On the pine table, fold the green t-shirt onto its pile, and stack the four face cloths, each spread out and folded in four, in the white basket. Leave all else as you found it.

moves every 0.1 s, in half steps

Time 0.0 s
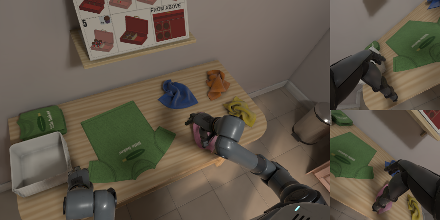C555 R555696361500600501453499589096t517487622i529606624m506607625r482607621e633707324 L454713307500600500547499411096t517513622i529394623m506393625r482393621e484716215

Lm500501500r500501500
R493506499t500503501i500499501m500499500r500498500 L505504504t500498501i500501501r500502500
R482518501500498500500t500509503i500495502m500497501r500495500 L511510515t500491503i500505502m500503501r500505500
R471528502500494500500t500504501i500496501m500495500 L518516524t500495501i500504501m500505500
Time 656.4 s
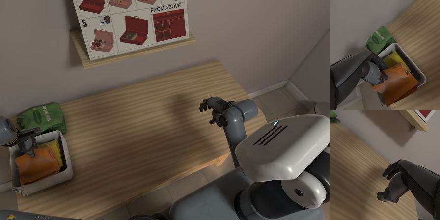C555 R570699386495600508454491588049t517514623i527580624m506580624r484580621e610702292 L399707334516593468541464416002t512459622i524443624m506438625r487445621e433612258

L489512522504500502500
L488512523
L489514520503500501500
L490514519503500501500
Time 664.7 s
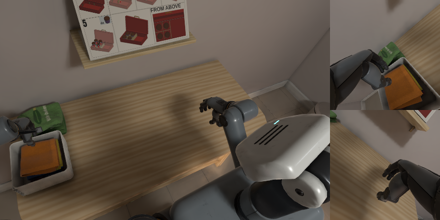C555 R570699386495600508454491588049t517514623i527580624m506580624r484580621e610701292 L397698344504599491540490409026t517475624i525432625m506431625r485431621e433609253

L520476491500508500500t500502500i500498500r500498500
L522476490500510500500t500502500i500498500m500498500
L524476489500512500500t500503500i500497500m500498500r500498500
L525476488500512500500t500502500i500498500
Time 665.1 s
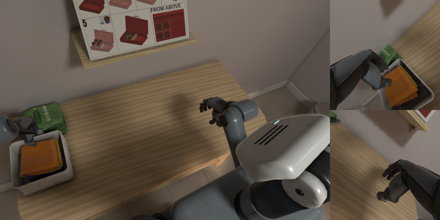C555 R570699386495600508454491588049t517514623i527580624m506580624r484580621e610701292 L402693342503600491533490406031t517477624i526429625m506429625r485429621e434607248

L528478489500512500500t500503500i500497500m500497500r500497500
L528478489500510500500m500498500r500498500
L528482489499510498500t500503500i500497500m500497500r500497500
L530486488501510497500i500499500
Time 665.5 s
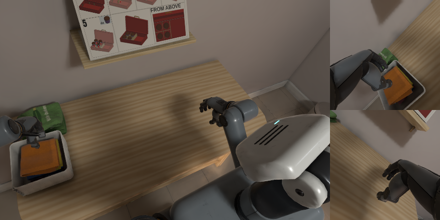C555 R570699386495600508454491588049t517514623i527580624m506580624r484580621e610701292 L408689339502600491525490404036t517480624i526426625m506427625r485426621e435606243

L533490488502510499500t500503500i500497500m500497500r500497500
L534492487500510500500i500499500
L539494487500510500500t500504500i500496500m500496500r500497500
L543496487500510500500t500502500i500498500m500499500r500499500
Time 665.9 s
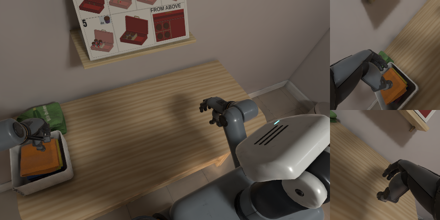C555 R570699386495600508454491588049t517514623i527580624m506580624r484580621e610701292 L415687337502600491518491402042t517483624i526424625m506423625r485423621e436605238

L547496485500510500500t500504500i500496500m500496500r500496500
L550494483502510499500t500502500i500498500m500499500r500498500
L553494484502508499500t500505500i500495500m500495500r500495500
L554494486502508499500t500502500i500498500m500499500r500498500
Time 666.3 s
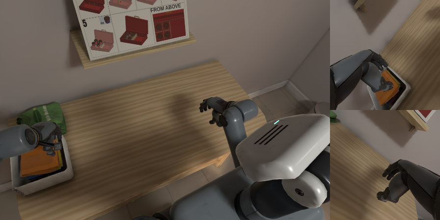C555 R570699386495600508454491588049t517514623i527580624m506580624r484580621e610701292 L426686333501600492511492401049t516486624i527420625m506420625r484420621e438605232

L552496487500510500500t500505500i500495500m500495500r500495500
L552496487500510500500t500502500i500498500m500498500r500498500
L552496487502508499500t500505500i500496500m500495500r500495500
L551498485502508499500t500502500i500498500m500498500r500498500
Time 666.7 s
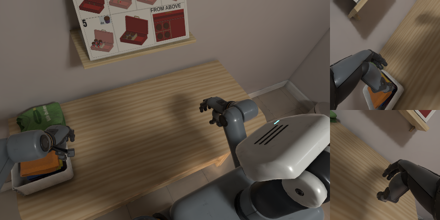C555 R570699386495600508454491588049t517514623i527580624m506580624r484580621e610701292 L438685330500600493504493400057t516490624i527416625m506416625r484416621e440605227

L548498487500508500500t500505500i500496500m500496500r500496500
L544498489500508500500t500503500r500498500
L538498490500506500500t500504500i500496500m500496500r500496500
L534498490500506500500
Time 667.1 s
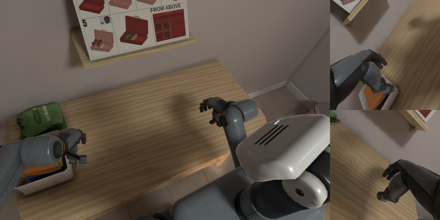C555 R570699386495600508454491588049t517514623i527580624m506580624r484580621e610701292 L447684328500600494499494400065t516494624i527412625m506412625r484412621e441605224

L527498491t500502500i500498500m500498500
L522498494501504497500r500499500
L512500498
L503500498
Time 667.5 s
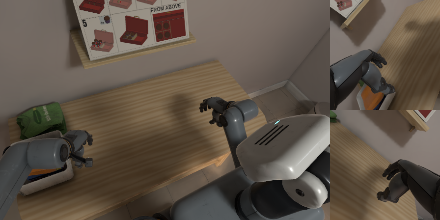C555 R570699386495600508454491588049t517514623i527580624m506580624r484580621e610701292 L452684326500600494496494400069t516496624i527411625m506410625r484410621e442605223

hold
hold
hold
hold
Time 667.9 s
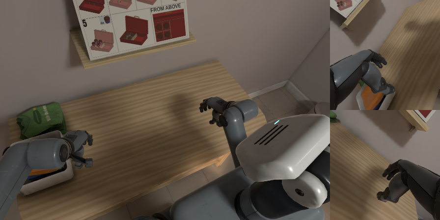C555 R570699386495600508454491588049t517514623i527580624m506580624r484580621e610701292 L452684326500600494496494400069t516496624i527411625m506410625r484410621e442605223

hold
hold
hold
hold
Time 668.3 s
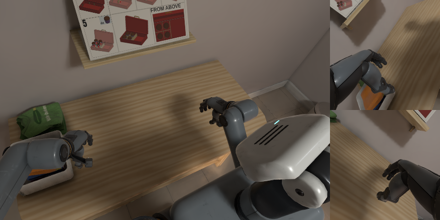C555 R570699386495600508454491588049t517514623i527580624m506580624r484580621e610701292 L452684326500600494496494400069t516496624i527411625m506410625r484410621e442605223

done
